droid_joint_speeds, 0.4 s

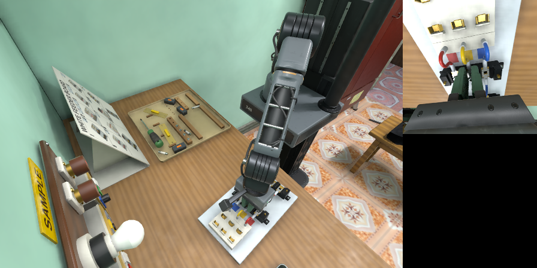R joints -32 46 90 0 44 25, 491 274 853, 0 0 -100, 12 -99 0, 10. Torso joints 498. Base. Camera 796 447 1484, -41 -56 -72, -81 58 0

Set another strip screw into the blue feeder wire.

[0.00, -0.03, 0.00, 0.00, 0.03, 0.00, 0.73, 0.000, 0.000, 0.000, 0.000]
